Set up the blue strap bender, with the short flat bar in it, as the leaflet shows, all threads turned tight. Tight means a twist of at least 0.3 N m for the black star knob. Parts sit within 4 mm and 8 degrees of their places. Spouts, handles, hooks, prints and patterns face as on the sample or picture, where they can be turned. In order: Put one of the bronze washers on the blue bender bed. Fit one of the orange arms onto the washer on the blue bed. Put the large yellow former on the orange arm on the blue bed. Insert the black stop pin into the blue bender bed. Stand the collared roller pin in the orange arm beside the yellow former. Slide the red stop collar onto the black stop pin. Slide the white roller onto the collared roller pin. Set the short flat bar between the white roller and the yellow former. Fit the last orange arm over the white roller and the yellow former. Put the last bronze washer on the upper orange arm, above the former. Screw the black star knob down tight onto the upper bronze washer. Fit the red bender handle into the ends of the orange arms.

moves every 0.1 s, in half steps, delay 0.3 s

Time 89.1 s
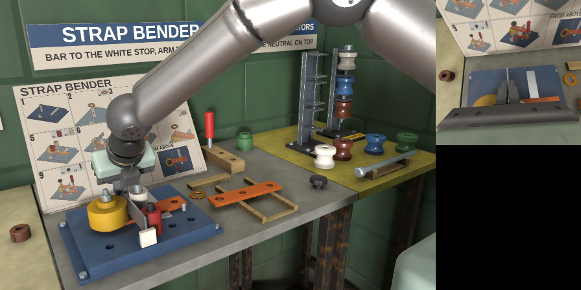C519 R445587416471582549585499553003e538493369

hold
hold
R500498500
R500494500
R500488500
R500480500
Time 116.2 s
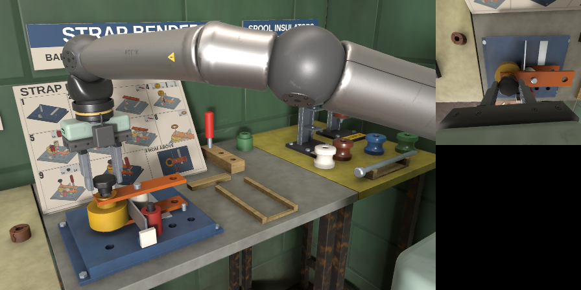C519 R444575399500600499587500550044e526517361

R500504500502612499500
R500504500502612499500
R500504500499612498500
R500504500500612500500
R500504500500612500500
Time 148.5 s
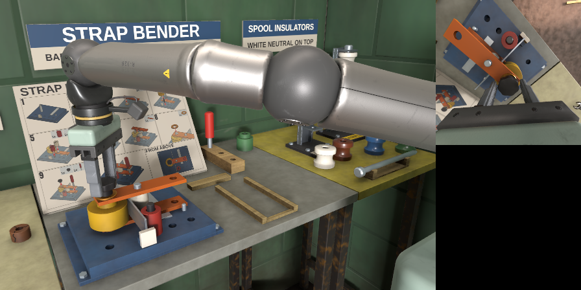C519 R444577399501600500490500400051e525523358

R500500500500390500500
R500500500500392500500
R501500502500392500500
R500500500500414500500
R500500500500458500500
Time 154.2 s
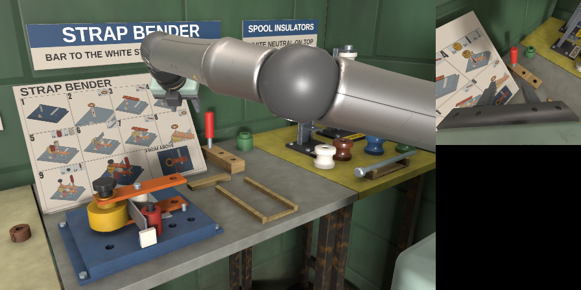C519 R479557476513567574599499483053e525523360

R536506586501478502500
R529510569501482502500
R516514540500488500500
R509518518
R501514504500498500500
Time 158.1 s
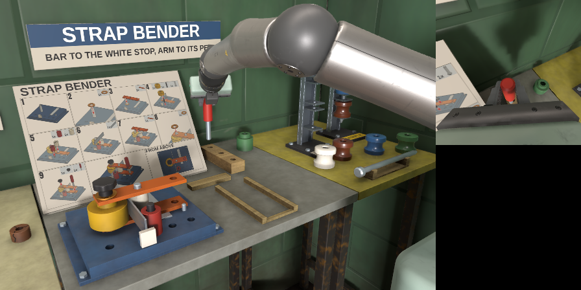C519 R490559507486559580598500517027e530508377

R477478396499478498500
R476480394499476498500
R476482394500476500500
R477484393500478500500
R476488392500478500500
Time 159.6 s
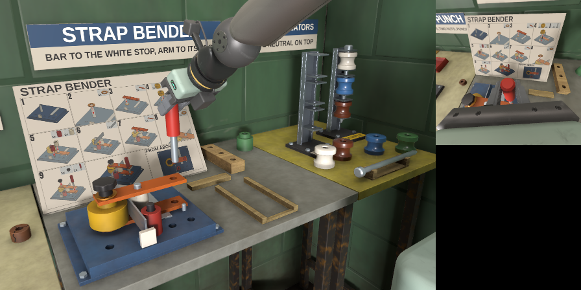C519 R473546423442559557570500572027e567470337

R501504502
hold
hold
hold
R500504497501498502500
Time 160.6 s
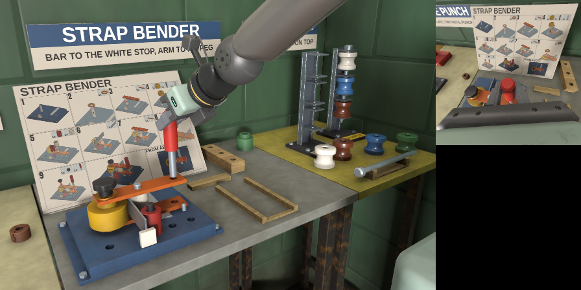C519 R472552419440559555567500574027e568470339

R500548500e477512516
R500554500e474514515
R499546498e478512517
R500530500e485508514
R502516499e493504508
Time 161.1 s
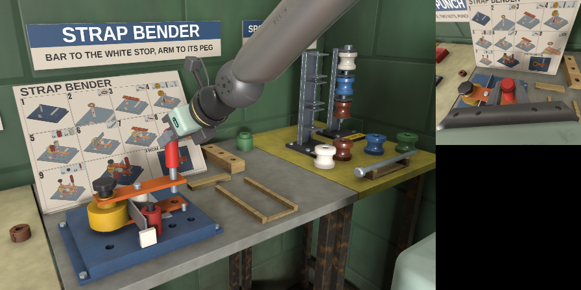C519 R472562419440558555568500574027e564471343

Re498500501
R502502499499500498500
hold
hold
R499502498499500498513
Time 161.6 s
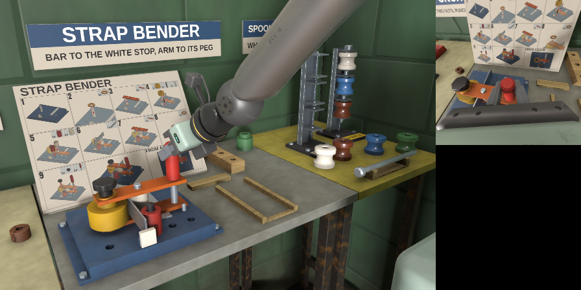C519 R472568419440558555568501574027e560473346

hold
hold
hold
hold
R500494500
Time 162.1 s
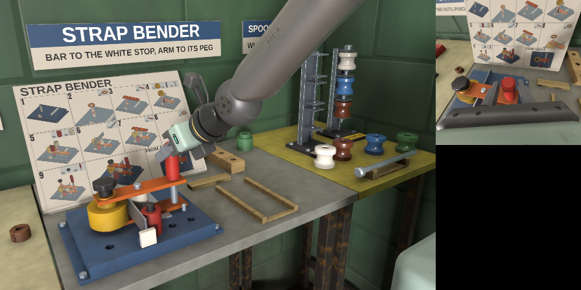C519 R472568419440559555568500574040e560473345

R502484499
R508466494
R515452486
R524438479
R527432473
R524442476
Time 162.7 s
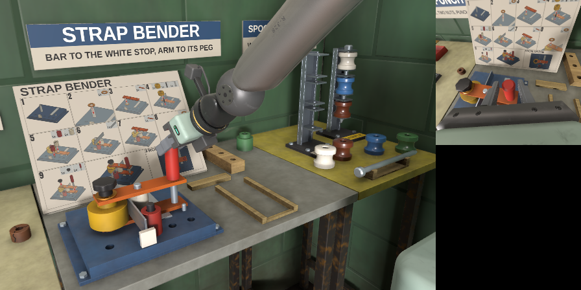C519 R473563418440559555568500574040e563471344

R519458482
R514474489
R509486493
hold
R502498499
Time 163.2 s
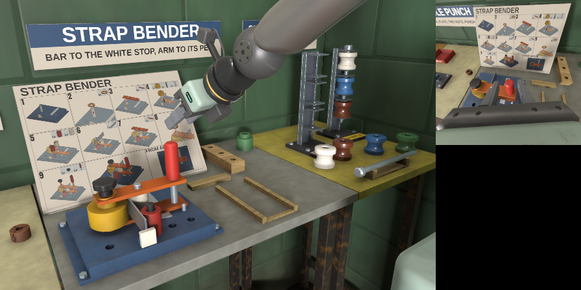C519 R480548412440559554568501574040e575468332

hold
hold
hold
hold
hold
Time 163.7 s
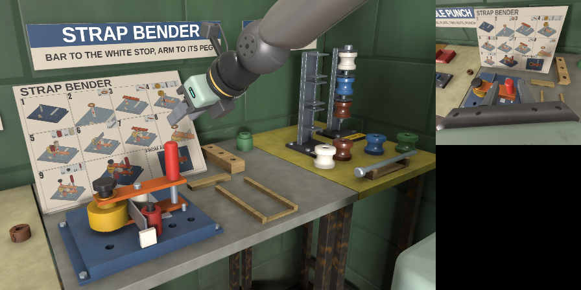C519 R481547411440559555568500574040e577468330

hold
hold
hold
hold
hold
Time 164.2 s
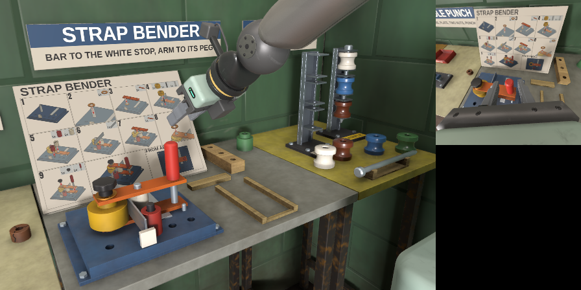C519 R481547411440559555568500573040e577468330

hold
hold
hold
hold
hold
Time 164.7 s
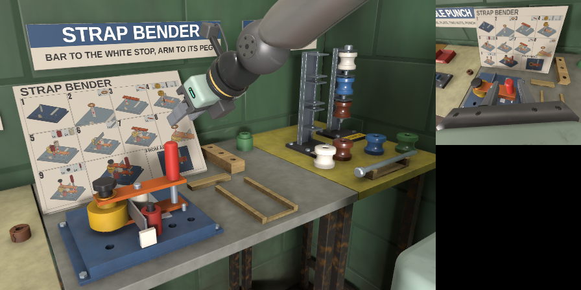C519 R481547411440559555568500573040e577468330

done
